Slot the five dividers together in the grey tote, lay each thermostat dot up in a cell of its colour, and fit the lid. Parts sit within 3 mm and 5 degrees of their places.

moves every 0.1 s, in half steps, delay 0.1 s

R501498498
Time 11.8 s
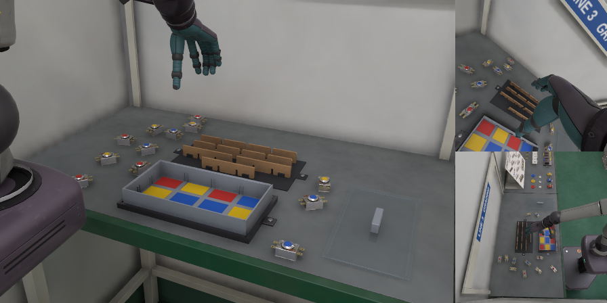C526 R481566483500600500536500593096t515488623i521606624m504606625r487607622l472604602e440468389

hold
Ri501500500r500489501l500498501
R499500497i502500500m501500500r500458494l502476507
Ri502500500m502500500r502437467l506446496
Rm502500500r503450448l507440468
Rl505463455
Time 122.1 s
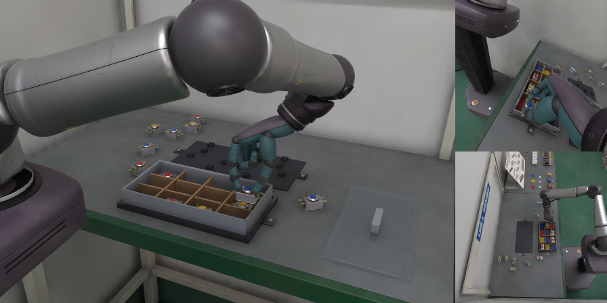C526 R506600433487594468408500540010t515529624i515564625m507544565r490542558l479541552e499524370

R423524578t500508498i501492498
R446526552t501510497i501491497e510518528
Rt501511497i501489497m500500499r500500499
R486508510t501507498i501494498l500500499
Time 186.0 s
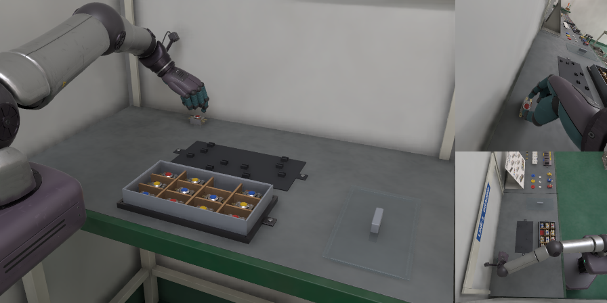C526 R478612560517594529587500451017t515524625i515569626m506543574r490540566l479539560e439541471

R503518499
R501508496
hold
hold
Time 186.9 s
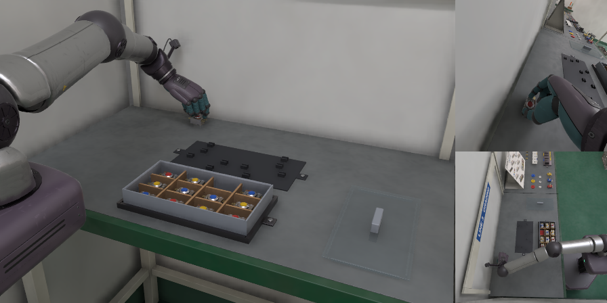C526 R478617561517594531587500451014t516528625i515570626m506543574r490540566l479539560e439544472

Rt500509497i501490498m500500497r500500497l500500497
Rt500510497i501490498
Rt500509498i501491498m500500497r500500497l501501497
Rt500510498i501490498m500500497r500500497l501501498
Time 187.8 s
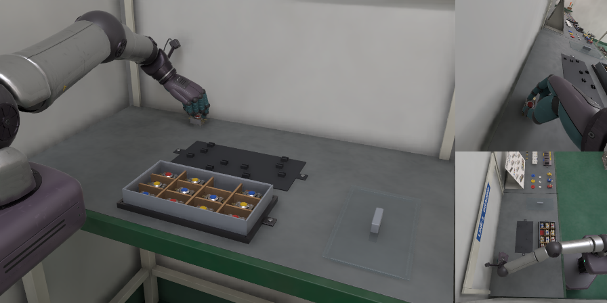C526 R479617561517594530587500451008t516531624i516565625m507544567r490540559l479540554e439544472

R499466496m500500497l500501498
R503442484t500510497i501491497m500501498r499501499
R509430457500498500500t500505499i500495499m500501498
R517434426t500504499i500496499m500501500r500502500
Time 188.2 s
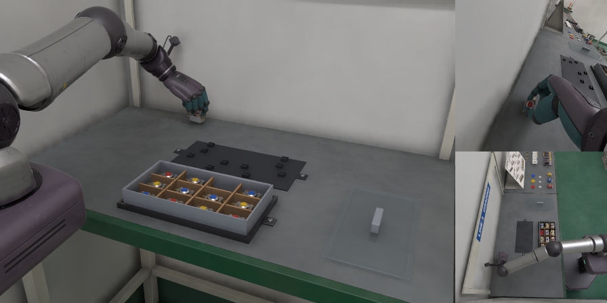C526 R479612560517594530587500451009t515531624i515565625m507544564r490541557l478541552e441536470

R522446396e547356437
R525460376500498500500t500505499i501495499e542360427
R526470364499498502500t500507498i501493498
R528480358497496501500t501508498i502492498r499500499
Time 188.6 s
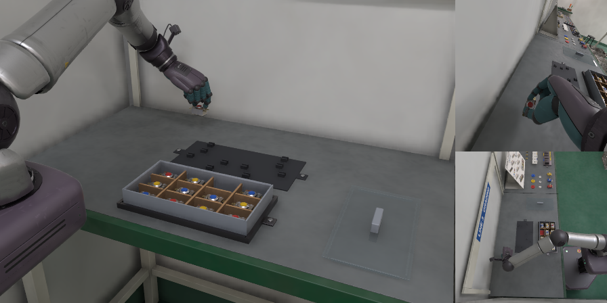C526 R482603545517594531588500453009t515531624i515565625m507545564r490543557l478541551e448513459

R528484358t501510497i501491497m500500499
R526488357t501511497i501489497
R526490357500498500500t501512497
R526492357500496500500t501512496
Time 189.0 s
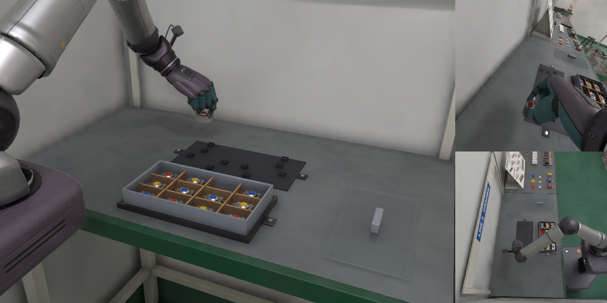C526 R486601522516594531589500454009t515531624i515565625m507545563r489543556l478541551e452497445

R528492358
R528494358497496501500
R528496358
R528500360
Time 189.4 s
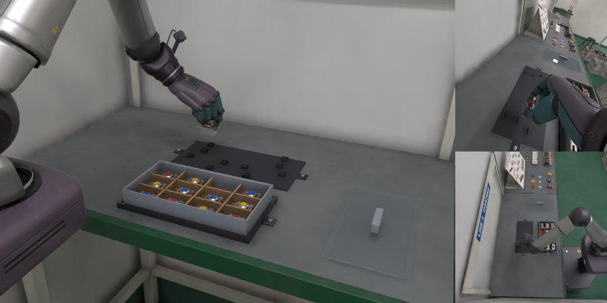C526 R490600502515594531590500456009t515531624i515566625m507545563r489543556l478541551e453488435

R528502360500498500500
R526504359500496500500t501510497i502490497
R526508359t501509498i502491498
R524512363t501507498i501492498l500500499
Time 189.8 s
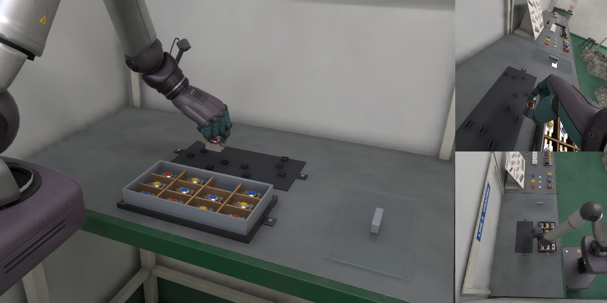C526 R495600480515594532591500458009t515531624i515566625m507545563r489543556l478541551e451480424

R522520383497498501500t501509498i501491498
R516524409t501510497i501490497
R510518442t501509497i501491497
R505510470500500500500t501504499i501496499
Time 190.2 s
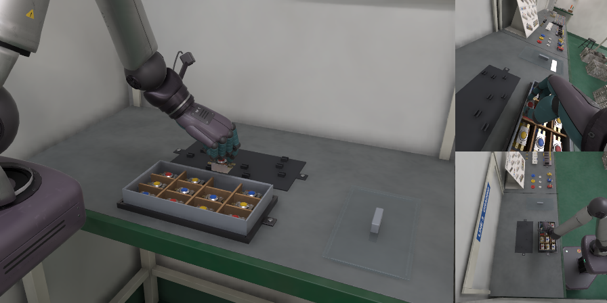C526 R498603459514594531591500459009t515531624i515565625m507545563r489543556l478541551e451477416

Rm500500501r500500501l501500501
Rm500500502
Rt500504499l501500502
Ri500496499r500500501
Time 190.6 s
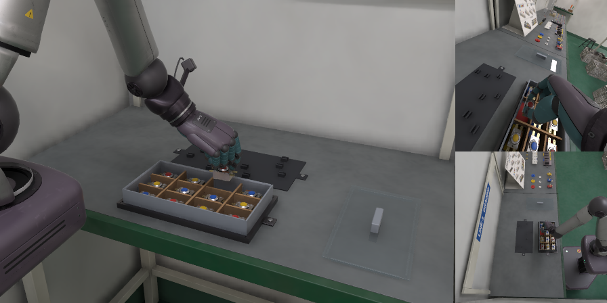C526 R499604457514594531591500459009t515531624i516565625m507545564r490543557l478541551e451477416

hold
R498500499
hold
hold
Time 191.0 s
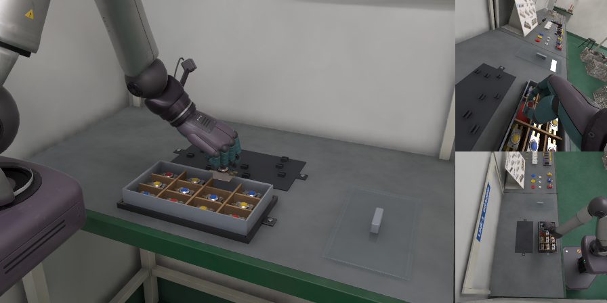C526 R499604457514594531591500459009t515531624i515565625m507545564r490543558l478541553e451477416

R498498499
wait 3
R498520499
R500540500500502500500
R500556500500504500500
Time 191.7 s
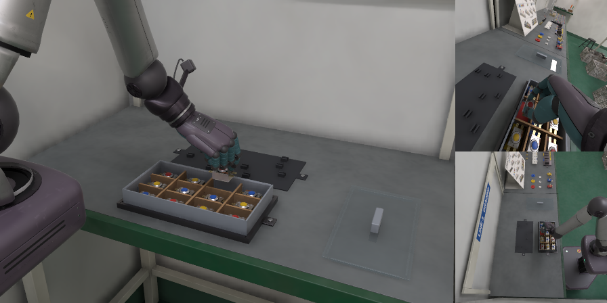C526 R499606457514594531591500459009t515531624i515565625m507545564r490543558l478541553e451477416

R500556500m500499501
R501544498t500501499i500498499m500500502r500499502l501500501
R499530497t500497500i500501500m500497504r500498504l501498503
Rt500495500i500503500m500499507r500498507l501498506
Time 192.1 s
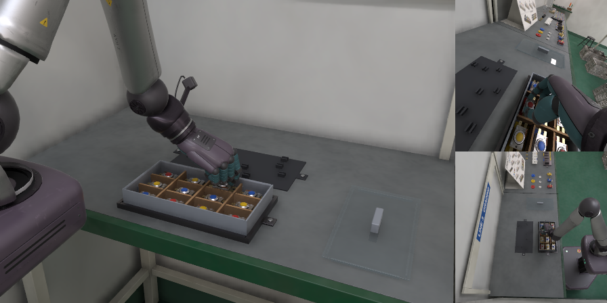C526 R499614457514594531591500458009t515531624i515565625m507544566r490542559l479541553e457483423

Rt500494501
Rt500496501m499501504r500499503l500500504
Rr500500502
Rm500500502l500500501
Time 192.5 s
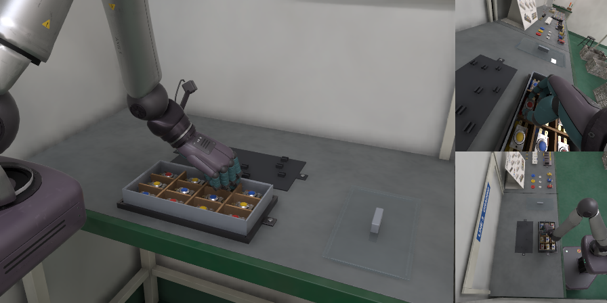C526 R499615457515594531590500457015t515526624i516569625m506543573r490540566l479539559e458484424

Rt500499500
hold
R499486497m500501501
R499462497
R490444480
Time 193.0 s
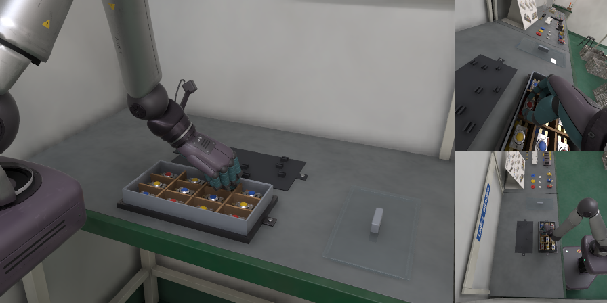C526 R499615457514594531590500457015t515526624i516569625m507543574r490540566l479539560e458484424

R470438449
R451448415
R438464392
R436484390
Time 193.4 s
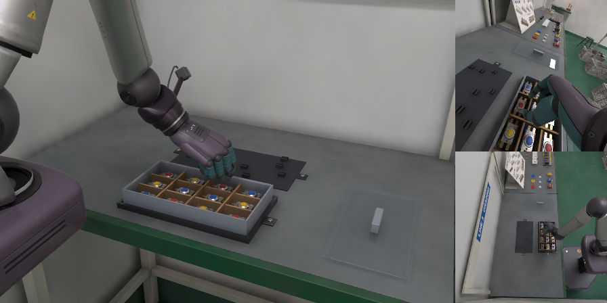C526 R495606451515594531590500457016t515525624i516569625m506544575r490540566l479539560e450477416

R444500405
R459506430
R477506459
hold
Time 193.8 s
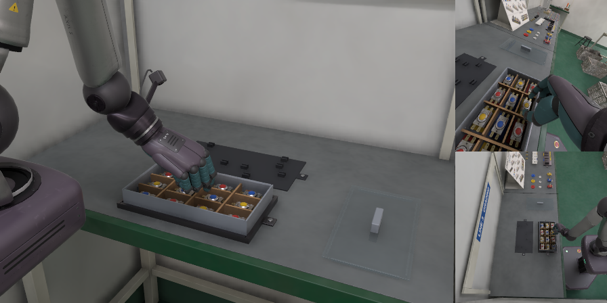C526 R486605436515594531590500457016t515525624i516569625m506544575r490540566l479539560e445472409

hold
hold
hold
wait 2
R503498499500490500500t500502500
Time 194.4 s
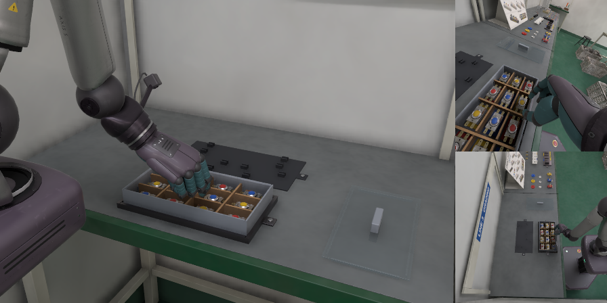C526 R485605433515594531590500457016t515525624i516569625m506544575r490540566l479539560e445472409

R505498497500480500500t500507498i500495499m500500498r500500498l500500499
R510496495502468501500t500502500i499500500m500500499r500500499
R513496493502460501500t500506499i500495499m500500499r500500499
R513496493502454501500t500498501i500500501m500500501r500500501l500500501
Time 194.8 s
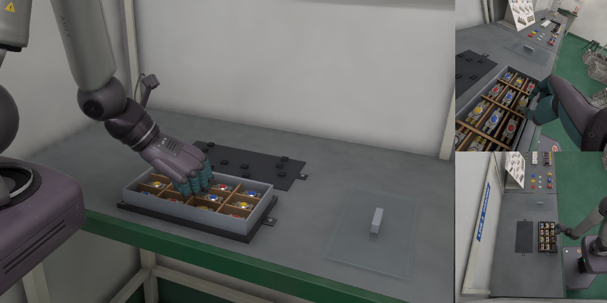C526 R485605433511594532595500468011t515529624i515567625m507544573r490540565l479539559e445472407

R513496493500450500500t500502500i500497500l501500500
R514496496500448500500t500497501i500501501
R514496496500448500500
R514496496500448500500
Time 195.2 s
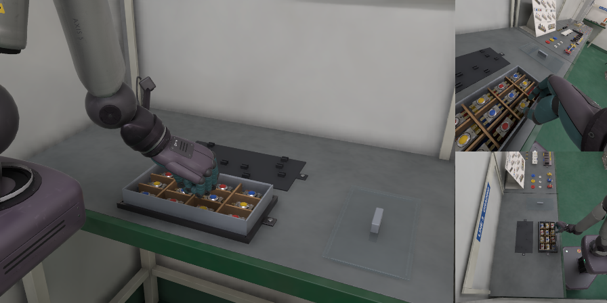C526 R487604433501594534600500495010t515529624i515566625m507544574r490540566l479539559e447471400

R512496495501448498500t500499500
R512496495501448498500
R512496495502448501500
R514496496502448501500e528514419
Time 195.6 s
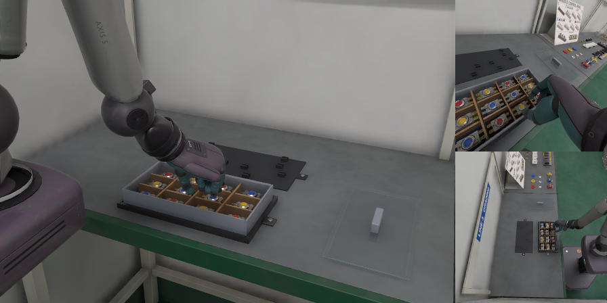C526 R489604432492594533597500523012t515528625i515566626m507544574r490540566l479539559e451472391

R514498496500448500500e530518411
R514498496500448500500e530524407
R514498496500450500500e529528400
R514496494501450498500e526530410
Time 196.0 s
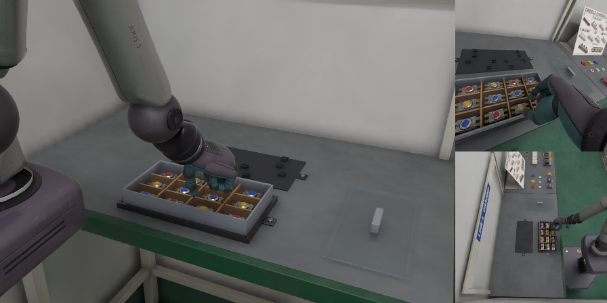C526 R491604432482594530587500550012t515528624i515566626m507544574r490540566l479539559e455474378

R514496494501452498500e523522447
R514496496501452498500e521514488
R511498497500450500500
R511500497500448500500
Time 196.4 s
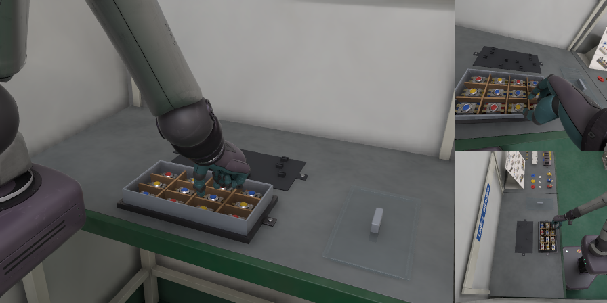C526 R494603431476594525570499571012t515528624i515566626m507544574r490540566l479539559e459478368

R509500497498448499500
R510500495498448499500
R509498497498448499500
R511498497499448502500
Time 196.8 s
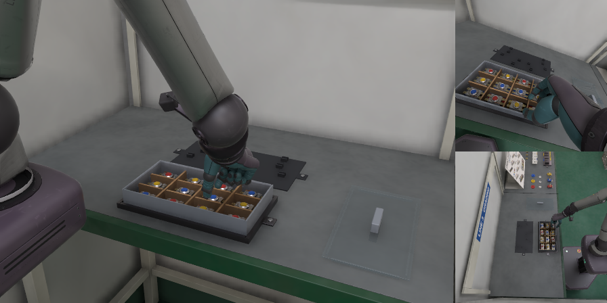C526 R496603430470594515544499590012t515528624i515566626m507544574r490540566l479539559e464480373

R511498497499448502500e535520515
R511500497500450500500
R511500497500450500500
R511500497500450500500
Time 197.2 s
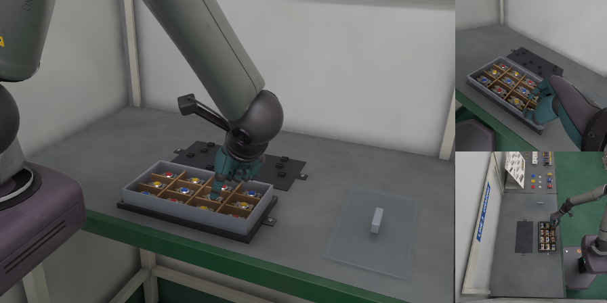C526 R497603430467594507520500598012t515528624i515566626m507544574r490540566l479539559e468482375

R511498499500448500500
R511498499500448500500e529520541
R511500499500450500500e526518557
R511500499500450500500e522516570
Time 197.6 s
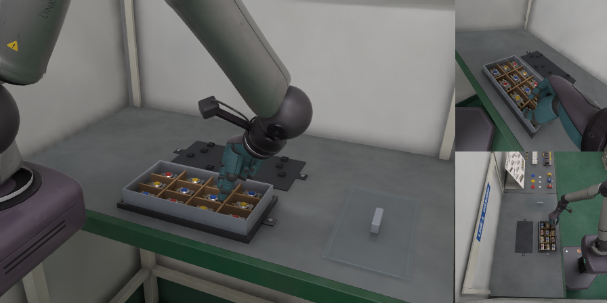C526 R499603429466594497491500600012t515528624i515566626m507544574r490540566l479539559e474486379

R509500499500450500500e520516576
R509500499500448500500e516518576
R509500499500448500500e513520578
R509502499500448500500e511522577
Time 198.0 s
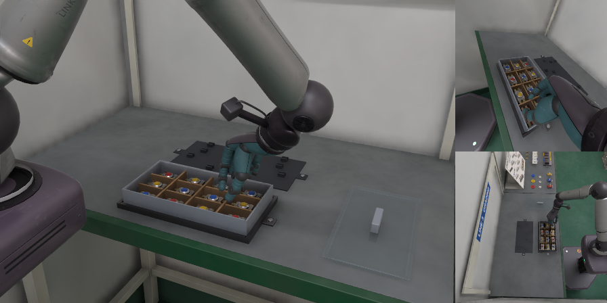C526 R501603428468594487460499592012t515528624i515566626m507544574r490540566l479539559e478489393

R509502499500450500500e509522578
R507504498500450500500e504522579
R507506498500450500500e502524580
R507506498500450500500e497526581
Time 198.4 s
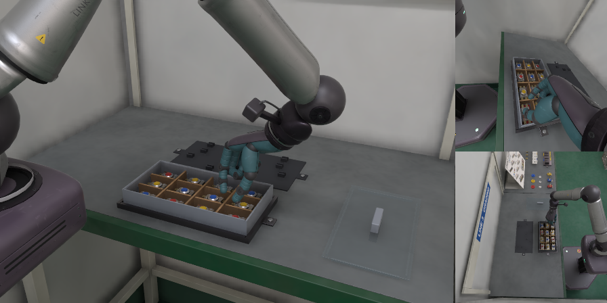C526 R503603428473594480439499579012t515528624i515566626m507544574r490540566l479539559e479492403

R505508497498448499500e493526582
R503508499498448499500e487526582
R501510498500448500500e483526581
R500508500500456500500e481524574
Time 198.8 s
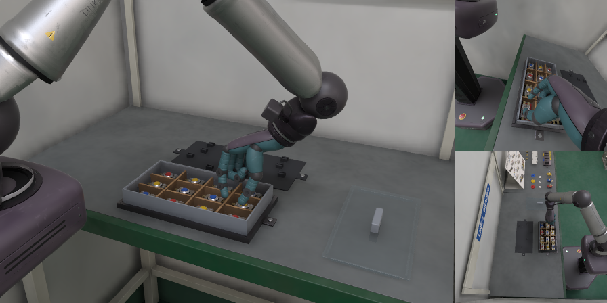C526 R504605428480594472419500558012t515528624i515566626m507544574r490540566l479539559e478496416

R500506500500462500500e480522563
R498504499500476500500
R498502499500486500500
hold
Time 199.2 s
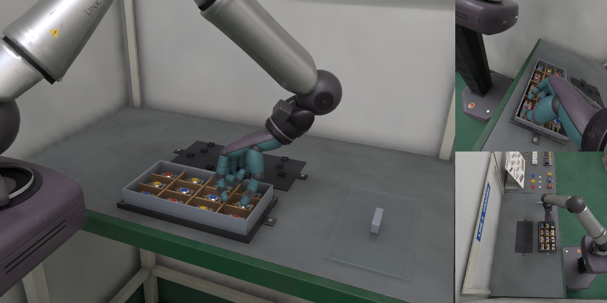C526 R505606428485594469409499541012t515528624i515566626m507544574r490540566l479539559e476499426

hold
hold
R498518499e500516519
R498536499e504530533
R498552499
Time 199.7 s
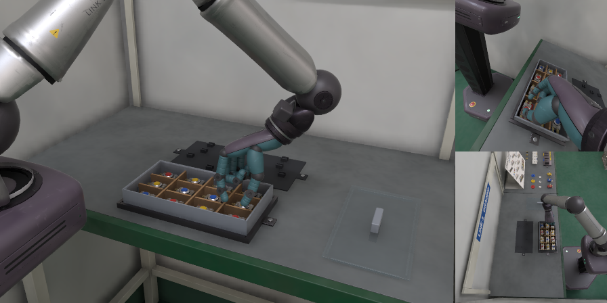C526 R505607428486594469408500540012t515528624i515566626m507544574r490540566l479539559e475500428

R500552500
R499540497
R499524497
R501512498501500498500
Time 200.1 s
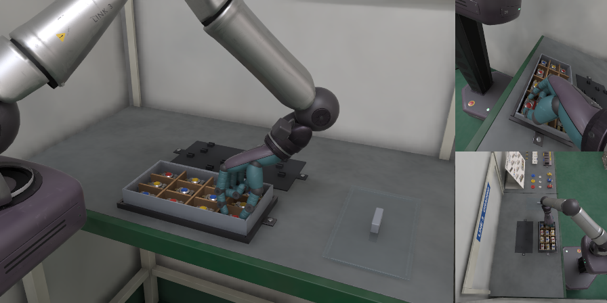C526 R505615428486594469408499540010t515530624i515566626m507544574r490540566l479539559e477506432

Rt499502501i500495500
hold
Rt498502501i500494500
Rt498503500i500499499
